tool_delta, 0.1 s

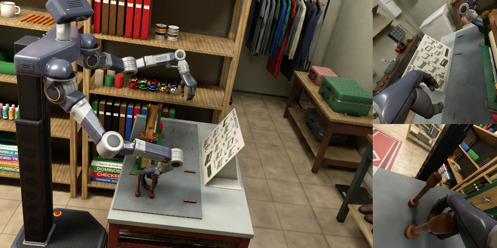R -27 1089 1402, 0 100 0, -86 0 50, 22, tips 15 28 125, 24 65 126, 6 65 126, -10 40 66, -21 39 60. L 116 836 1947, 1 100 2, -64 0 77, 35, tips 15 -21 124, 23 -72 125, 7 -72 125, -10 -40 66, -21 -39 60. Base. Camera 1114, 7 46 89, 99 -14 0

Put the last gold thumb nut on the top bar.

R500500501500500500485t501509497i499497498m500497497r500501498l500500497 L500500500500500500501t500500500r500500500l500500500 B500500500
